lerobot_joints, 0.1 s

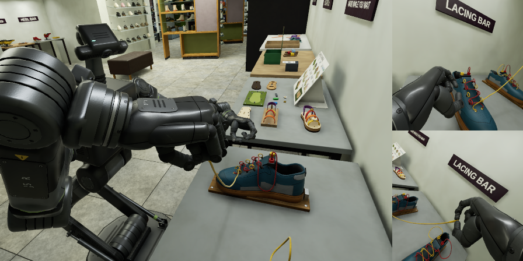R joints 100 47 -22 59 82 -93 -23, 591 -403 415, 34 29 -89, 76 47 45, 0, tips 18 38 106, 23 52 108, 7 45 63, -11 43 56, -22 42 51. L joints 42 36 -27 109 60 -39 43, 571 82 150, 21 -83 -51, -91 1 -41, 4, tips 18 -33 107, 18 -61 108, 6 -43 74, -10 -40 66, -21 -39 59. Torso joints 204. Base. Camera 668 -660 607, -31 82 -47, 94 32 -6
{"right_j1.pos": 99.8, "right_j2.pos": 47.1, "right_j3.pos": -21.7, "right_j4.pos": 59.3, "right_j5.pos": 81.6, "right_j6.pos": -92.7, "right_j7.pos": -22.8, "right_grip.pos": 0, "right_thumb_x.pos": 17.8, "right_thumb_y.pos": 37.9, "right_thumb_z.pos": 106.0, "right_index_x.pos": 23.1, "right_index_y.pos": 52.1, "right_index_z.pos": 107.8, "right_middle_x.pos": 6.9, "right_middle_y.pos": 45.4, "right_middle_z.pos": 63.0, "right_ring_x.pos": -10.5, "right_ring_y.pos": 43.0, "right_ring_z.pos": 56.0, "right_little_x.pos": -22.2, "right_little_y.pos": 42.0, "right_little_z.pos": 51.4, "left_j1.pos": 41.5, "left_j2.pos": 36.1, "left_j3.pos": -26.8, "left_j4.pos": 109.2, "left_j5.pos": 59.8, "left_j6.pos": -38.5, "left_j7.pos": 42.8, "left_grip.pos": 4, "left_thumb_x.pos": 17.6, "left_thumb_y.pos": -33.2, "left_thumb_z.pos": 106.7, "left_index_x.pos": 18.3, "left_index_y.pos": -60.9, "left_index_z.pos": 107.8, "left_middle_x.pos": 6.3, "left_middle_y.pos": -43.5, "left_middle_z.pos": 74.4, "left_ring_x.pos": -9.6, "left_ring_y.pos": -40.2, "left_ring_z.pos": 66.3, "left_little_x.pos": -21.3, "left_little_y.pos": -39.4, "left_little_z.pos": 59.4, "t1.pos": 203.5, "forward.pos": 0.0, "left.pos": 0.0, "turn_left.pos": 0.0}

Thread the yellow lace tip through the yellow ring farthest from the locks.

{"right_j1.pos": 99.9, "right_j2.pos": 47.0, "right_j3.pos": -21.7, "right_j4.pos": 59.2, "right_j5.pos": 81.5, "right_j6.pos": -92.6, "right_j7.pos": -22.7, "right_grip.pos": 0, "right_thumb_x.pos": 19.2, "right_thumb_y.pos": 45.9, "right_thumb_z.pos": 101.9, "right_index_x.pos": 20.6, "right_index_y.pos": 45.9, "right_index_z.pos": 103.9, "right_middle_x.pos": 6.9, "right_middle_y.pos": 45.5, "right_middle_z.pos": 62.9, "right_ring_x.pos": -10.7, "right_ring_y.pos": 43.2, "right_ring_z.pos": 55.6, "right_little_x.pos": -21.8, "right_little_y.pos": 42.1, "right_little_z.pos": 51.5, "left_j1.pos": 41.5, "left_j2.pos": 36.1, "left_j3.pos": -26.8, "left_j4.pos": 109.2, "left_j5.pos": 59.9, "left_j6.pos": -38.5, "left_j7.pos": 42.8, "left_grip.pos": 4, "left_thumb_x.pos": 17.6, "left_thumb_y.pos": -33.1, "left_thumb_z.pos": 106.7, "left_index_x.pos": 18.2, "left_index_y.pos": -61.1, "left_index_z.pos": 107.9, "left_middle_x.pos": 6.3, "left_middle_y.pos": -43.5, "left_middle_z.pos": 74.7, "left_ring_x.pos": -9.6, "left_ring_y.pos": -40.2, "left_ring_z.pos": 66.4, "left_little_x.pos": -21.5, "left_little_y.pos": -39.4, "left_little_z.pos": 59.8, "t1.pos": 203.5, "forward.pos": 0.0, "left.pos": 0.0, "turn_left.pos": 0.0}
